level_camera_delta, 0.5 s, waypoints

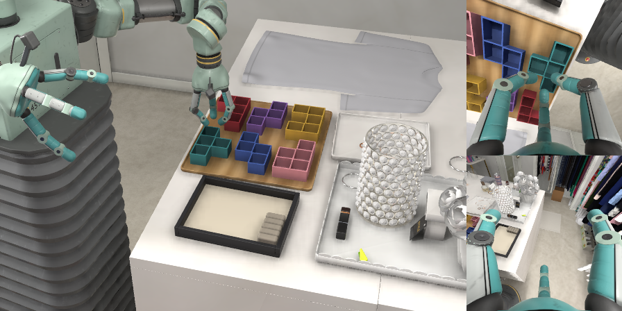R -252 618 948, 91 39 -13, -27 33 -90, 142, tips 0 -82 147, 71 41 147, -71 41 147. L -55 950 1442, 4 100 -6, -85 0 -53, 26, tips 0 21 147, 18 -11 146, -18 -11 146. Base. Camera 1059, 0 59 80, 100 1 0

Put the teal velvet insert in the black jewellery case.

R500500500500500500500 L499544518507503505501t500500501i501500500m499500500 B500500500
